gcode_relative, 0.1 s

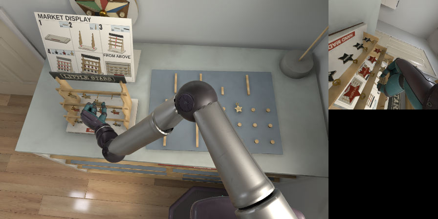R 460 550 172, 95 2 -31, -1 100 4, 9, tips 15 27 124, 16 59 126, 7 44 66, -10 41 60, -21 41 54. Base. Camera 122 230 988, 38 7 -92, 9 -100 -4

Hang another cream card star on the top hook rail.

G91 G1 X3.2 Y-0.2 Z-0.7 A-0.1 B-0.9 C0.0 S0.0
